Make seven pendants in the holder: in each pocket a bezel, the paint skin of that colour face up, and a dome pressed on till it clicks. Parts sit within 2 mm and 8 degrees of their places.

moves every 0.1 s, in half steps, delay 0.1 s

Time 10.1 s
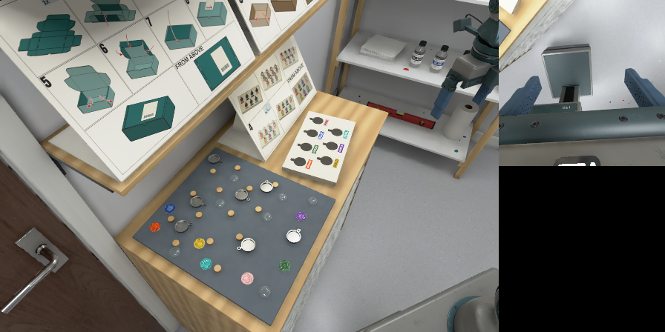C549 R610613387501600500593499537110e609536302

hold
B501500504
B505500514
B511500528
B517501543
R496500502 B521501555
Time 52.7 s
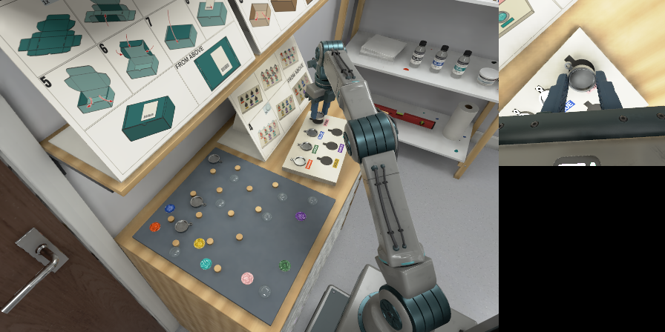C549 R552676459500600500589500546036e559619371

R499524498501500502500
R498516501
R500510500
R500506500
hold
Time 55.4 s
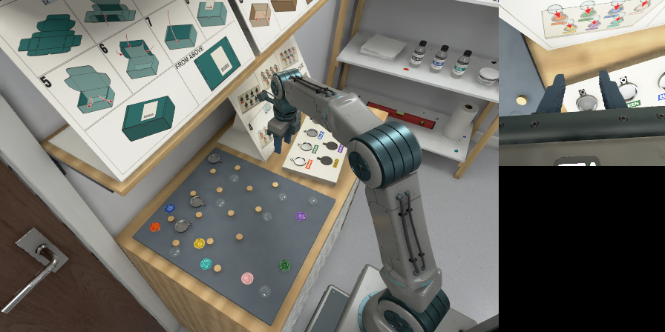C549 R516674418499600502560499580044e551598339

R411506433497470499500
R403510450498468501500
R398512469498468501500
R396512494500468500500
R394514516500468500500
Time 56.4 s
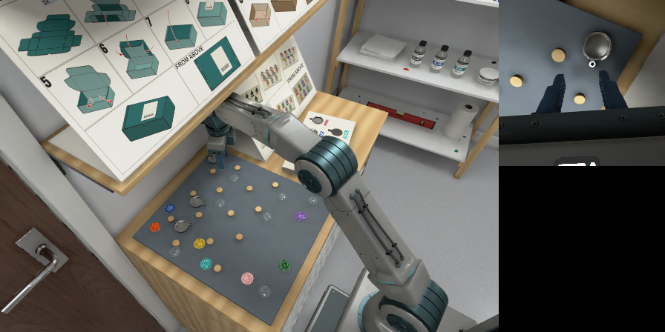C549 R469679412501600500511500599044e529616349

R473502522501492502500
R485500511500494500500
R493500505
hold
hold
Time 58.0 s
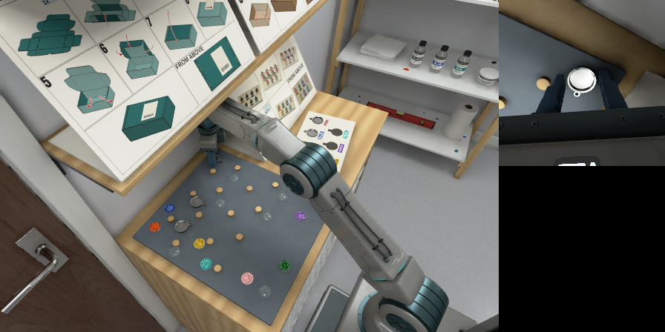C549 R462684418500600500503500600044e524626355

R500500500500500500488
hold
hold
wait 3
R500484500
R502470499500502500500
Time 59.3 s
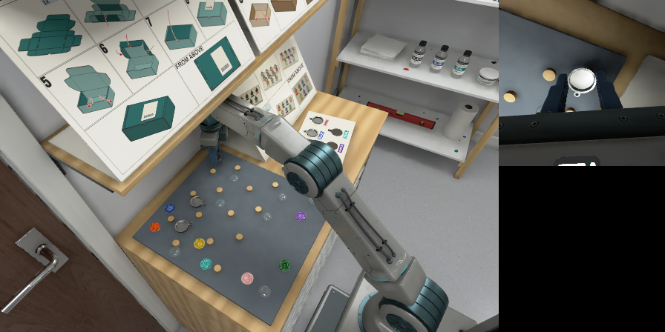C549 R465679415499600500515500599036e526621352

R536494472499540498500
R537496474500542500500
R537494476500542500500
R536494478500540500500
R536494483499540498500
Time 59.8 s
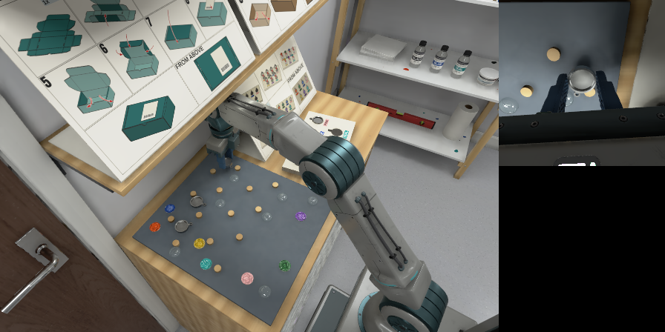C549 R474678409499600501548500588036e532610343

R537494484500540500500
R538494488500540500500
R540496492500540500500
R541496494499540498500
R540496496499540498500
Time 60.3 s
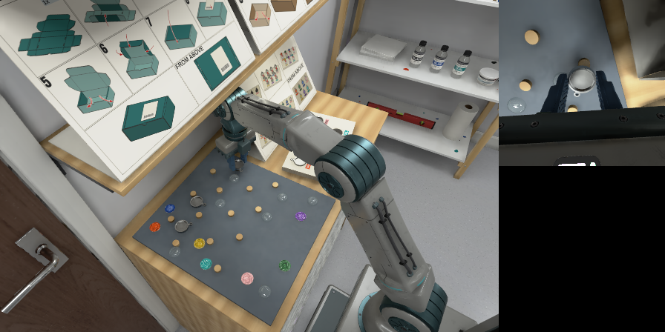C549 R484677405500600501576500565036e538603337

R540496498500540500500
R542496502500540500500
R543496504500542500500
R541496504500542500500
R542498506500540500500
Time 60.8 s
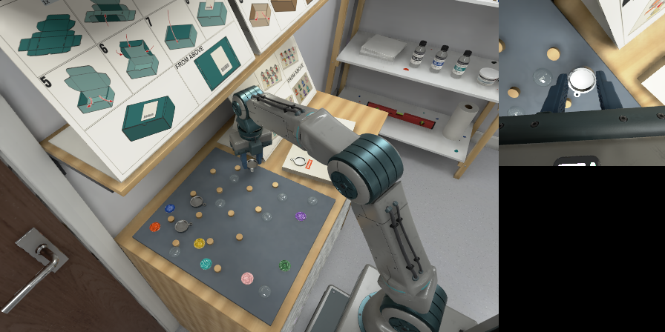C549 R494676405500600501594500533036e542600333

R542498508500540500500
R542498508500540500500
R542498506500540500500
R542496506500540500500
R542498506499540498500e507494491
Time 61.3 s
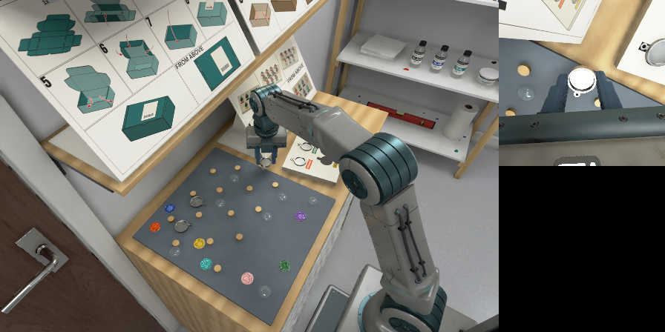C549 R506676406500600501600500494036e547597331

R542498506499540498500e505494491
R542500506500540500500e508494492
R544498505500540500500
R543500504500540500500
R541498504500540500500
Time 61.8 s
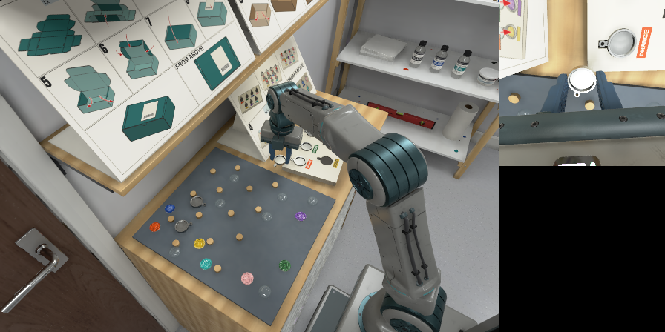C549 R516676407500600501593500462036e549595329

R541500504500542500500
R542500506500542500500
R541500504500540500500
R543500504500540500500
R543500504500540500500
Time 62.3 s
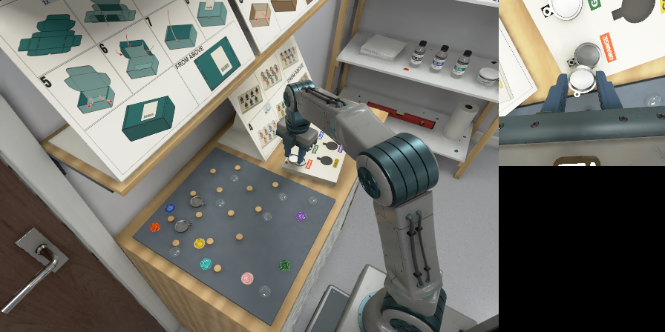C549 R527676409500600501571500429036e553593327

R540500503500540500500
R541500504500540500500
R541500504499540498500
R544500505499540498500
R542500506500540500500
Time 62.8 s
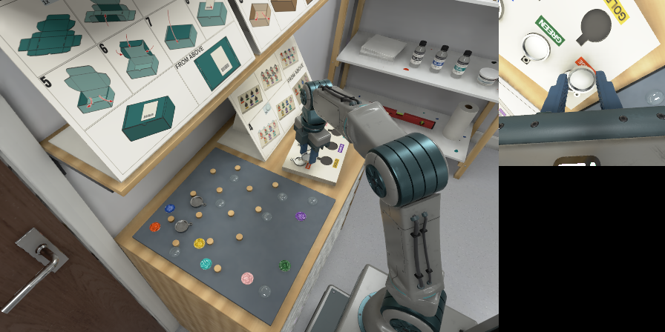C549 R537676409500600500544500410036e555593327

R542500506500542500500
R542502506500540500500
R537502506500536500500
R532502504500530500500
R525500503500524500500
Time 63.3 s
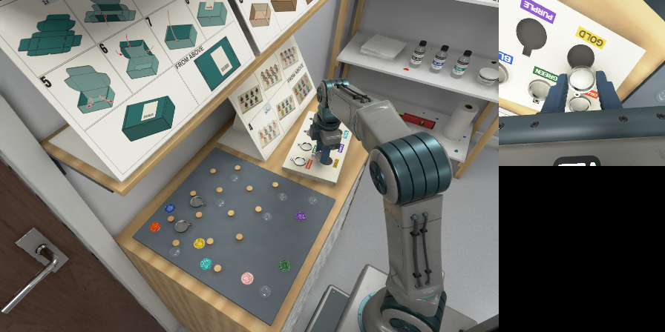C549 R548676411500600500510500401036e556592327

R518500501500516500500
R512500502500510500500
R505500502500506500500
R503500501
hold
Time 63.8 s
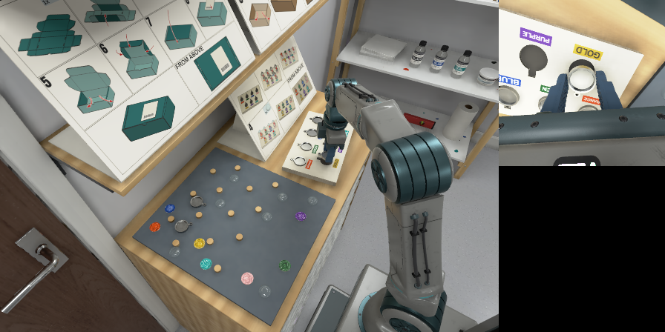C549 R552676411500600500496500400036e557592327

hold
hold
R500514500501502497500
R500528500
R498528501
R500518500
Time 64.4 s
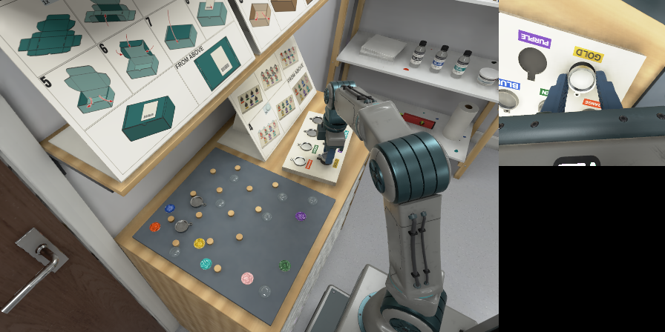C549 R552679411501600500495500400036e556593328

R500508500
R500506500
hold
hold
hold
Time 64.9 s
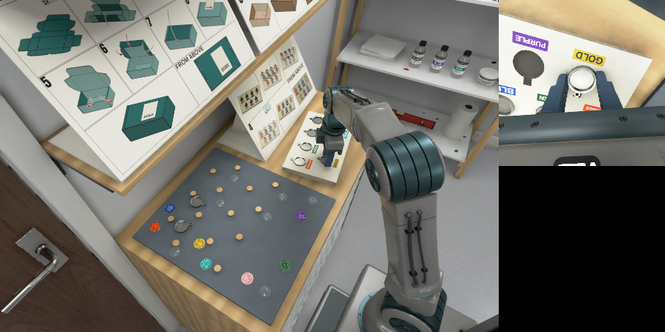C549 R552682411501600500495500400036e555593329

R500500500500500500510
R500500500500500500508
hold
hold
R500492500
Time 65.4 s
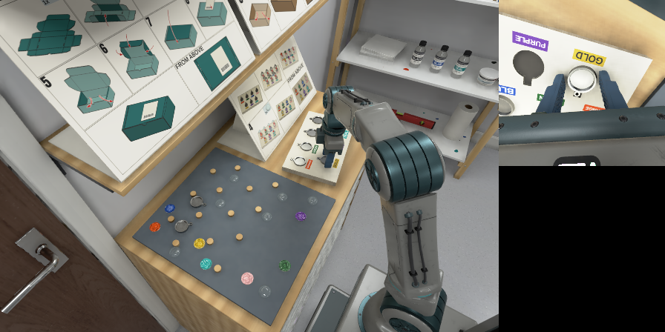C549 R552682411501600500495500400044e555593329

R500478500
R487474495500496500500
R466482486500488500500
R439492478500478500500
R418496470500470500500
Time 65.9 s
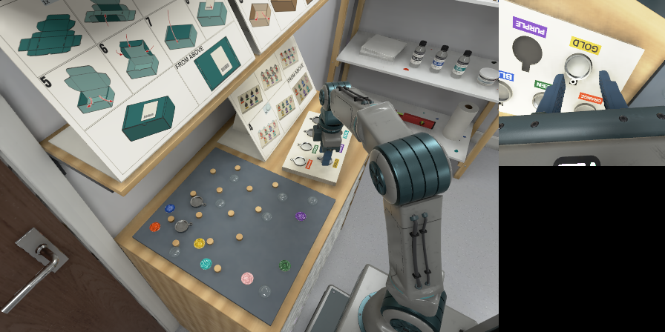C549 R547678410501600500501500400044e556592327

R405496464498466501500
R399496460498464501500
R397496461498462501500
R397498461500462500500
R397498461500462500500
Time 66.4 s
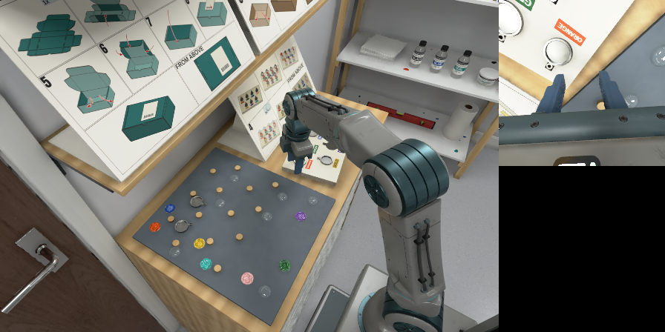C549 R522677401501600500532500405044e552592323

R397500461499462503500
R397500461499462503500
R397502461498464501500
R396504459500464500500
R397506461501462502500
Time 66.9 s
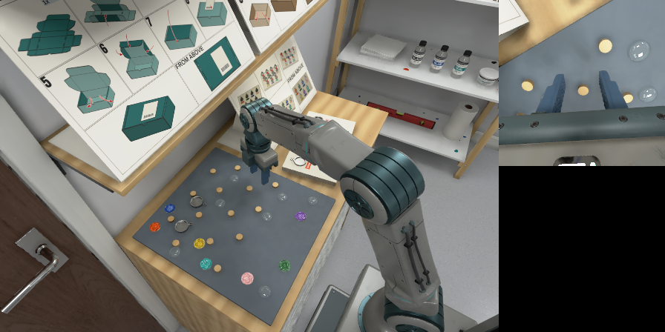C549 R496677391501600500561499421044e544595321

R397504461501462502500
R397506461498462501500
R398508463498464501500
R403508465499466503500
R412508467501468502500
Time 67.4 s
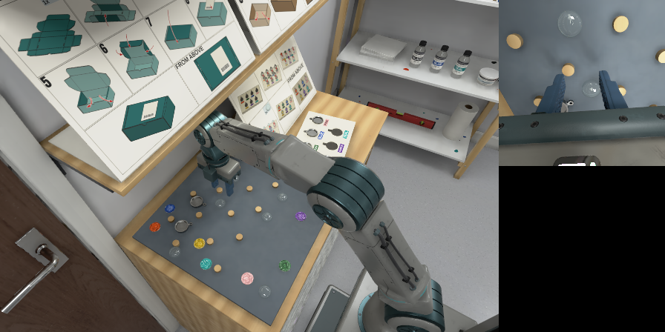C549 R467678381500600500585500447044e530603322

R426508473500472500500
R442508481500480500500
R460504488501488502500
R476502490499492503500
R488502497
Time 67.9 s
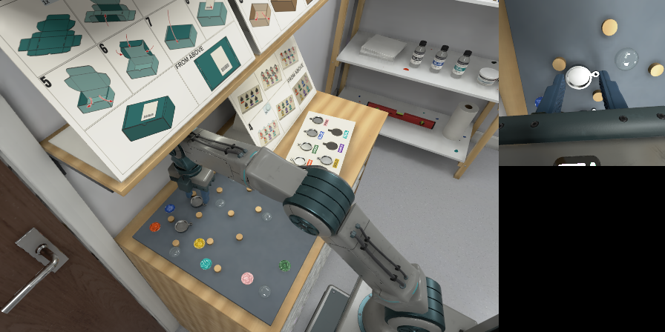C549 R453680376500600500593500462044e522609323

R496500500500498500500
hold
hold
hold
R501510502
R499520503
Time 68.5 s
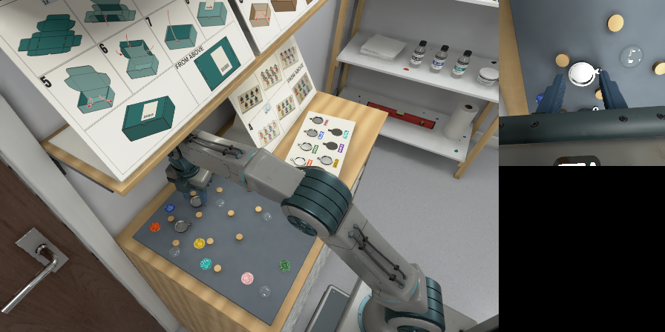C549 R453680376500600500593500463044e522609323

R499522503
R500514500
R502506499
R500502500
hold
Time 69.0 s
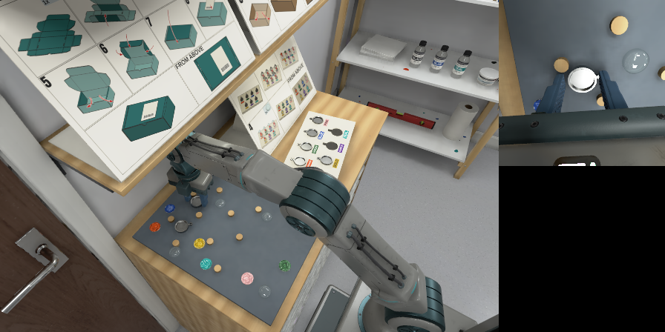C549 R453684376500600500593500463044e521610323

R500500500500500500492
hold
R500500500500500500492
hold
hold
hold
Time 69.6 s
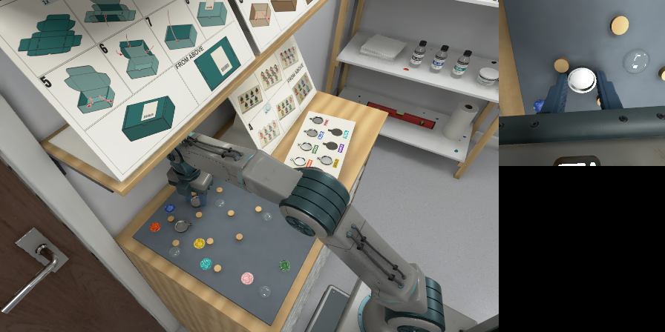C549 R453684376500600500593500463036e521610323

R500484500
R503472501
R512474508501492502500
R521488515500482500490
R533494521500472500500
R541496524500466500500
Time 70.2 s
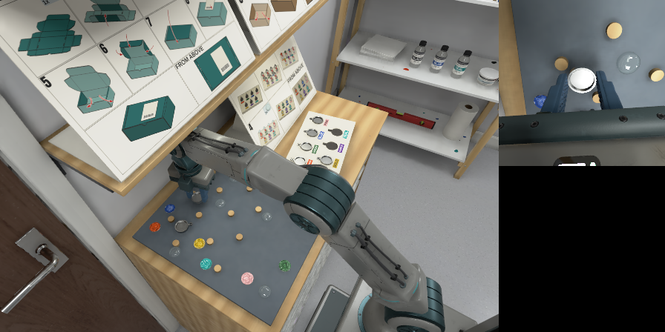C549 R455679378500600500596500471036e524608324

R548494525500462500500
R548494527500462500500
R548496525500462500500
R549496525500460500500
R549494525500460500500
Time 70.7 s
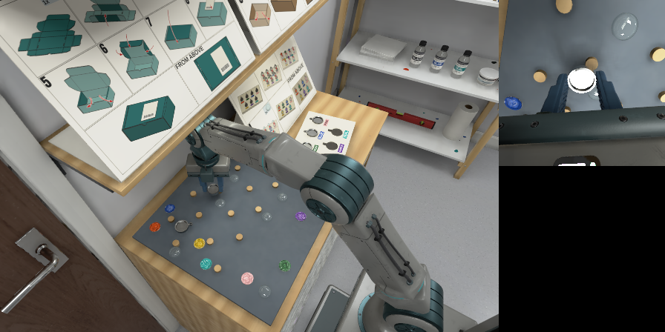C549 R466679384500600500600500501036e531604327

R549494523500460500500
R549494523500462500500
R549496523500462500500
R549494523500460500500e524488501
R549496523502460499500
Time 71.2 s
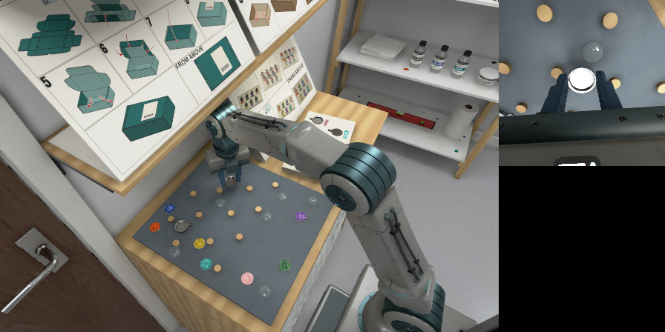C549 R479677390499600500594501535036e539600329

R548496521502460499500
R547496524500462500500
R547496524500462500500
R546496522500460500500
R548496521500460500500
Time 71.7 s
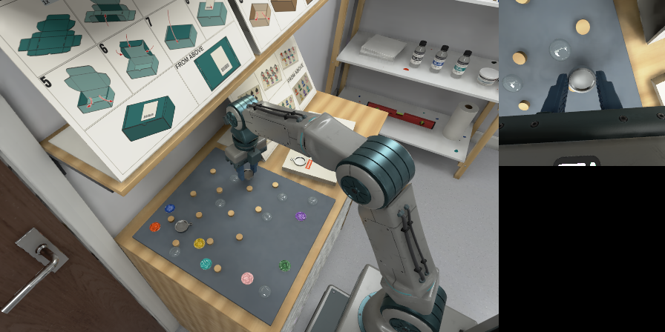C549 R491676395500600500575500566036e545597330

R547496524500460500500
R547496524500462500500
R546498522500462500500
R547498524502460499500
R547498524502460499500
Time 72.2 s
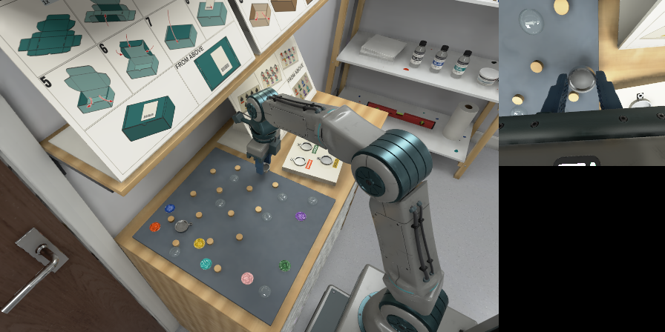C549 R503676401500600500548500588036e551595331

R546498522500460500500
R546498522500462500500
R547498524500462500500
R549500523500460500500
R549500523500460500500
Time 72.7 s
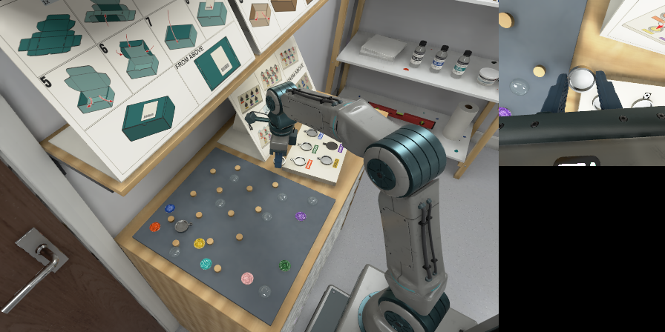C549 R515675407500600500515500599036e557594333

R547500524500460500500
R547498524502460499500
R547500524502460499500
R548500521500462500500
R548500521500462500500
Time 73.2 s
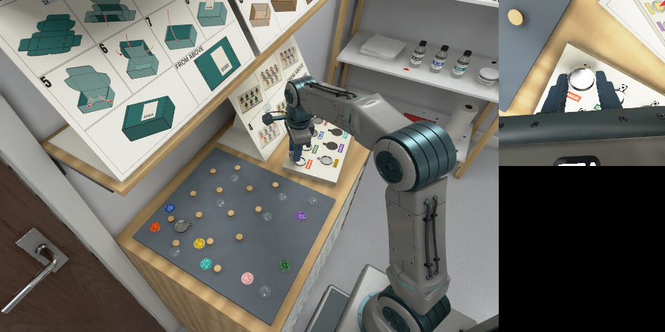C549 R527675412500600500479500598036e561594335

R547500524500460500500
R547500524500460500500
R547502524500460500500
R548502521500462500500
R546502522502462499500
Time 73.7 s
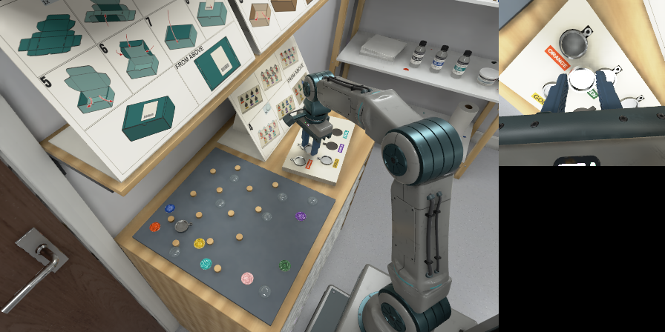C549 R540676418500600500446500584036e565594338

R547502524502460499500
R547502524500460500500
R546502522500462500500
R543502519500466500500
R536500518500470500500
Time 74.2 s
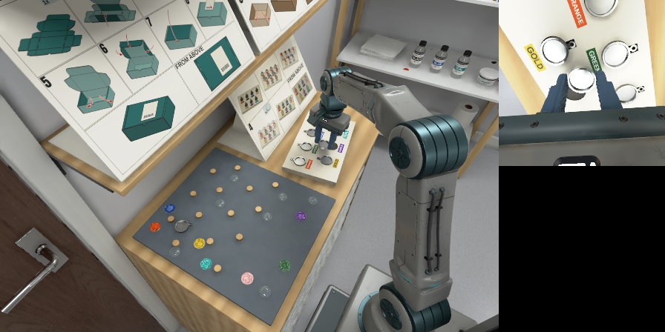C549 R552676424500600500421500561036e569595341

R528500514500476500500
R519502509500482500500
R513500505500490500500
R508500503500494500500
hold
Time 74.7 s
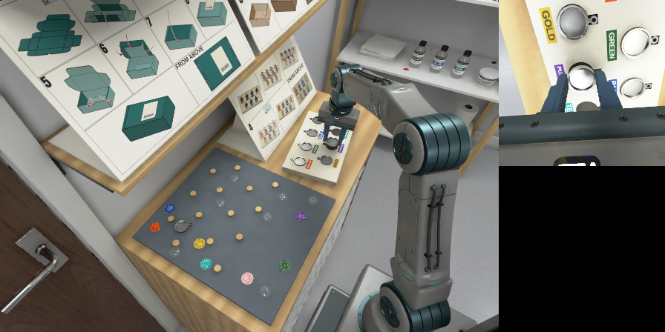C549 R558676427500600500410500545036e571595343

R500500500
hold
hold
R500514500
R501526502502500499500
R501526502
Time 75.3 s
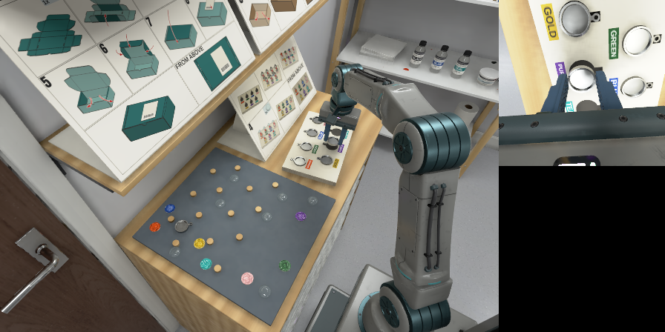C549 R559677427500600500410500544036e571596344

R500516500
R500508500
R500504500
R500502500
hold
